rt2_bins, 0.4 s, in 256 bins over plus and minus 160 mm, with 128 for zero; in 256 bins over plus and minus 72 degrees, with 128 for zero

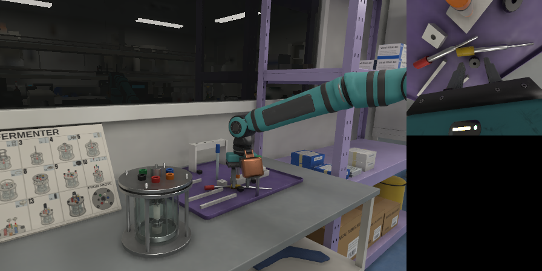R 713 101 836, 0 0 -100, -53 -85 0, 43. Base. Camera 18 842 1212, 77 -61 -19, -62 -78 2

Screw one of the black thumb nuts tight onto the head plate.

0 128 128 123 128 128 128 156 128 128 128
